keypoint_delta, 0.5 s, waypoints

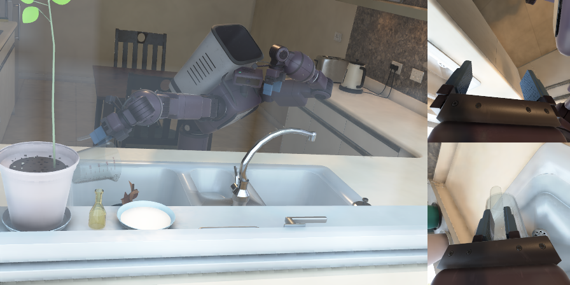R -297 584 1464, -75 65 -8, 30 45 84, 22. L 343 508 2147, 0 100 0, 50 0 87, 94. Camera 919, 5 35 94, 99 -14 0

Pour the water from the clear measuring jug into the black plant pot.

R497479554552555523550534482
